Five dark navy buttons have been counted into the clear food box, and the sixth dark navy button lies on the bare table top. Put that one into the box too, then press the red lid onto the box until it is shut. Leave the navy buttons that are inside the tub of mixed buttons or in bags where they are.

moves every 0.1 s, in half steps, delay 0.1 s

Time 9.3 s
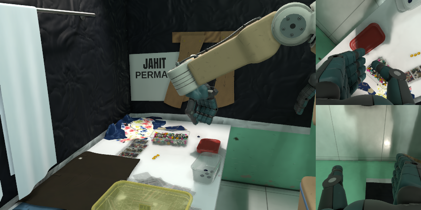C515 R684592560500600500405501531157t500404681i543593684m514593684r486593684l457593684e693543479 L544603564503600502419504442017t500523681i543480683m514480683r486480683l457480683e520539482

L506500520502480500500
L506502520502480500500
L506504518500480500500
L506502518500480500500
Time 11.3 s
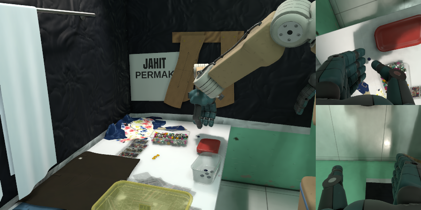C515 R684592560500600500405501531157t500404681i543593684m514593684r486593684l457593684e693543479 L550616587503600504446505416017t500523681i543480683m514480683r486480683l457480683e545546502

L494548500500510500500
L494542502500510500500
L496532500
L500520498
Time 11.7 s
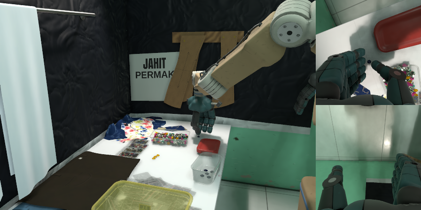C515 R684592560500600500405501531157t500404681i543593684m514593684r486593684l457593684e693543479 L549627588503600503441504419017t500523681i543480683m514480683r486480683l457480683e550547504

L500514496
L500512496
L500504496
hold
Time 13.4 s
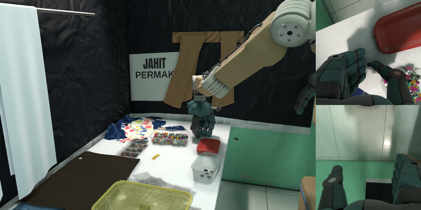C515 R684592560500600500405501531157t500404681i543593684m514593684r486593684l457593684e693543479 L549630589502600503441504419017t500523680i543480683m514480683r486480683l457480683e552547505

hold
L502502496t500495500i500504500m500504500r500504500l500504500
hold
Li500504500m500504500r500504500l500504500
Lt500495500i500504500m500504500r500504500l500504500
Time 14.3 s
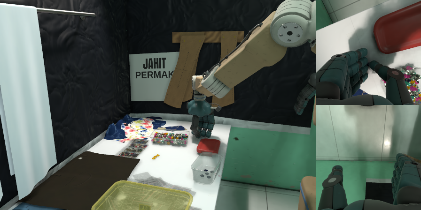C515 R684592560500600500405501531157t500404681i543593684m514593684r486593684l457593684e693543479 L549630589502600503441504419003t500517680i543488683m514488683r486488683l457488683e552547505

Li500504500m500504500r500504500l500504500
Lt500495500
Lt500498499i500501500m500501500r500501500l500501500
Lt500489495i500504498m500504498r500504498l500504498
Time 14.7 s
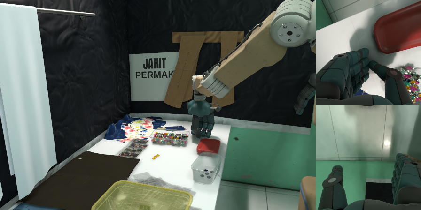C515 R684592560500600500405501531157t500404681i543593684m514593684r486593684l457593684e693543479 L549630589502600503441504419000t500513680i543492683m514492683r486492683l457492683e552547505

Lt500489495i500504498m500504498r500504498l500504498
Lt500494498i500502499m500502499r500503499l500502499
Lt500499500i500500501m500500501r500500501l500500501
hold
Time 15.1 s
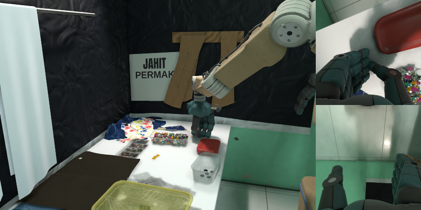C515 R684592560500600500405501531157t500404681i543593684m514593684r486593684l457593684e693543479 L549631589503600504441504419000t500510679i543493683m514493683r486493683l457493683e552547505

hold
Li500501500m500501500r500501500l500501500
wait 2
L500492494
L500486494
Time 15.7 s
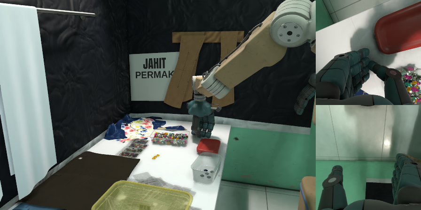C515 R684592560500600500405501531157t500404681i543593684m514593684r486593684l457593684e693543479 L549631589503600504441505419000t500510679i543493683m514493683r486493683l457493683e552547504

L502478498
L506470502t500497499i500501499m500501499r500501499
L512456510m500502499r500502499l500502499
L514446516t500496499i500502499
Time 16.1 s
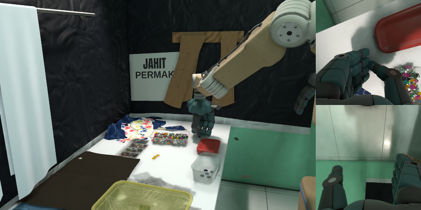C515 R684592560500600500405501531157t500404681i543593684m514593684r486593684l457593684e693543479 L549627589503600504441505419000t500511679i543493683m514493683r486493683l457493683e551547504

L514448516t500495498
L512458512i500502499m500502499r500502499l500502499
L508476504t500494498
Lt500496498
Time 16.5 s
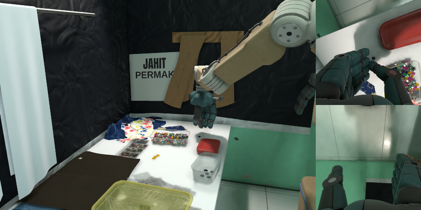C515 R684592560500600500405501531157t500404681i543593684m514593684r486593684l457593684e693543479 L552617593503600504441505419000t500510679i543493683m514493683r486493683l457493683e552543508

L500494496t500500501i500499500m500499500r500499500l500499500
L500494496i500499500m500500501r500500501l500499500
Li500501500m500501500r500501500l500501500
Li500501500m500501500r500501500l500501500
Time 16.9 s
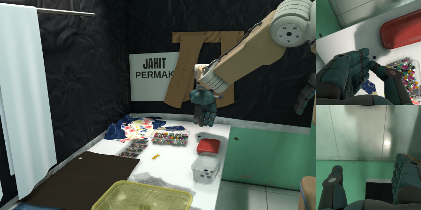C515 R684592560500600500405501531157t500404681i543593684m514593684r486593684l457593684e693543479 L552617594503600503441505419000t500511680i543492683m514492683r486492683l457492683e552543508

hold
Li500501500m500501500r500501500l500501500
L502494494
L502492492
hold
L500492496
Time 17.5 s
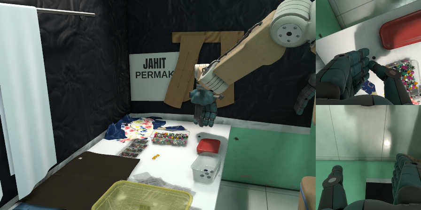C515 R684592560500600500405501531157t500404681i543593684m514593684r486593684l457593684e693543479 L553617593503600503441505419000t500511680i543493684m514493684r486493684l457493684e551543507

hold
hold
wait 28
L498508488
L494524480502496500500t500502500i500498500m500498500r500498500l500498500
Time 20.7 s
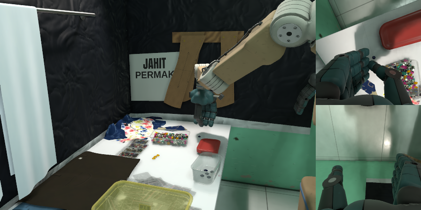C515 R684592560500600500405501531157t500404681i543593684m514593684r486593684l457593684e693543479 L552617592503600504441505419000t500511680i543493684m514493684r486493684l457493684e551544507

L490532476t500508500i500492500m500492500r500492500l500492500
L492530478500496500500t500511500i500489500m500492499r500492499l500489500
L494524482i500490500m500490500r500490500l500490500
L496520488500498500500t500507500
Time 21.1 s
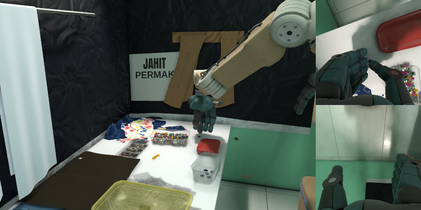C515 R684592560500600500405501531157t500404681i543593684m514593684r486593684l457593684e693543479 L551625588503600504444505418009t500518680i543484684m514484684r486484684l457484684e549548503

L498514492
L502512494
L500512496
L500512496
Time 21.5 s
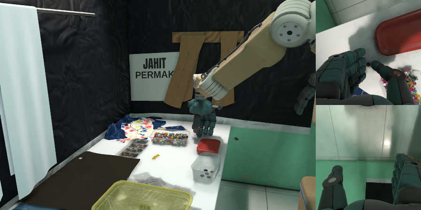C515 R684592560500600500405501531157t500404681i543593684m514593684r486593684l457593684e693543479 L550629588503600504444505417016t500522680i543481684m514481684r486481684l457481684e550548503

L502504496
hold
hold
Lt500496501i500506500m500506500r500506500l500506500
hold
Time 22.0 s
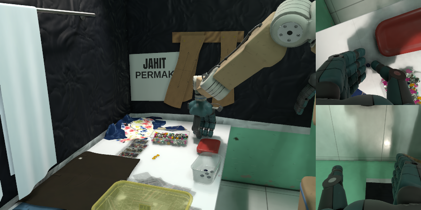C515 R684592560500600500405501531157t500404681i543593684m514593684r486593684l457593684e693543479 L550630588503600504444505417016t500522680i543481684m514481684r486481684l457481684e551549503

Li500506500m500506500r500506500l500506500
Lt500495500i500506500m500506500r500506500l500506500
L502498498t500494500i500506500m500506500r500506500l500506500
Lt500494500i500506500m500506500r500506500l500506500
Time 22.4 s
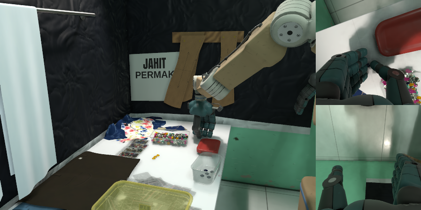C515 R684592560500600500405501531157t500404681i543593684m514593684r486593684l457593684e693543479 L550630588503600503444504417004t500518681i543488684m514488684r486488684l457488684e551548503

Lt500494500
Lt500497500i500501500m500501500r500501500l500501500
Lt500492497i500503499m500503499r500503499l500503499
Lt500484493i500507497m500507497r500507497l500507497
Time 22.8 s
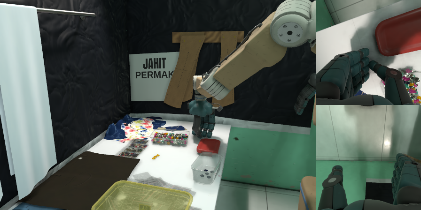C515 R684592560500600500405501531157t500404681i543593684m514593684r486593684l457593684e693543479 L550630588503600504444504417000t500514681i543493684m514493684r486493684l457493684e551548503

Lt500476487i500511495m500511495r500511495l500511495
Lt500480490
Lt500484492i500508497m500508497r500508497l500508497
Lt500488494i500505498m500505498r500505498l500505498
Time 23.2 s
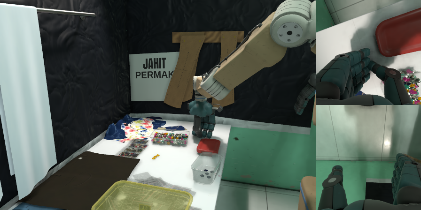C515 R684592560500600500405501531157t500404681i543593684m514593684r486593684l457593684e693543479 L550631588503600504444505417000t500509679i543495683m514495683r486495683l457495683e551549503

Lt500491496r500504499l500504499
hold
hold
L500488496t500490495
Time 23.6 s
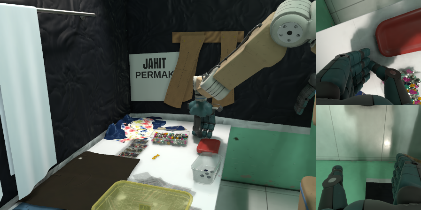C515 R684592560500600500405501531157t500404681i543593684m514593684r486593684l457593684e693543479 L550630588503600504444505417000t500510679i543495683m514495683r486495683l457495683e551549503

L500482496
L502476500
L506474502
L510462510
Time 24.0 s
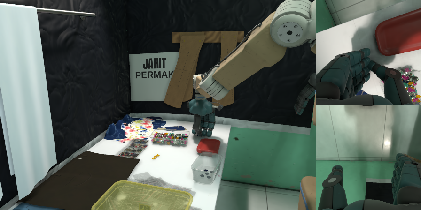C515 R684592560500600500405501531157t500404681i543593684m514593684r486593684l457593684e693543479 L550628588503600504444505417000t500510679i543495683m514495683r486495683l457495683e550548503

L514452516
L514450518
L512460512
L506476506
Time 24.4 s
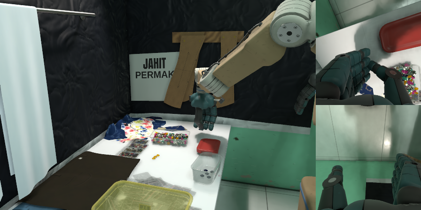C515 R684592560500600500405501531157t500404681i543593684m514593684r486593684l457593684e693543479 L553619592503600504444505417000t500510679i543495683m514495683r486495683l457495683e551544506

hold
hold
hold
R502494496
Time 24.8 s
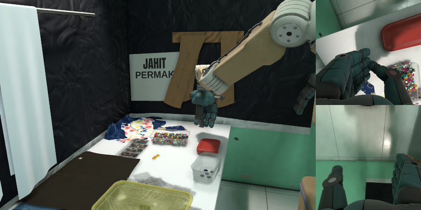C515 R684592560500600500405501531157t500404681i543593684m514593684r486593684l457593684e693543479 L553618593503600504444505417000t500510679i543495683m514495683r486495683l457495683e551544507

R502484496502500500500e502478504 L502482498e516482510
R502468498e502456504 L502464498e518462510
R500450498e500436506 L502446498502500500500e520446510
R500442496e502428506 L502442496e520442510
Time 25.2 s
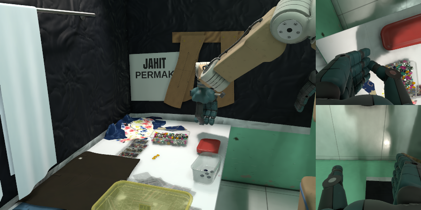C515 R684586560501600500405500531157t500404681i543593684m514593684r486593684l457593684e693537478 L554611593503600504444505417000t500510679i543495683m514495683r486495683l457495683e552538507

R500444496e502430506 L502444496e520442510
R502456496e500436504 L502454496e524444512
R502462496e500436504 L500460494e524444512
R500462494e500434504 L500460492e524442512
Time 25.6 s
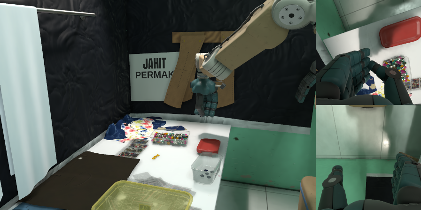C515 R684576560501600500405501531157t500404681i543593684m514593684r486593684l457593684e693525478 L554602593503600504444505417000t500510679i543495683m514495683r486495683l457495683e554528507

R500466494e500432504 L500464492e528440514
R500480494e500442504 L502478492e530446516
R500494494e500466506 L502490494500500500500e524468516
Re500484508 L502496494e518488514
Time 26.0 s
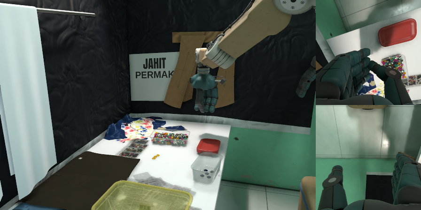C515 R684571560501600500405500531157t500404681i543593684m514593684r486593684l457593684e693517477 L554597593503600504444505417000t500510679i543495683m514495683r486495683l457495683e556520507

Le514494512
hold
R500492496500500500500 L500490494
L500494486500502500500
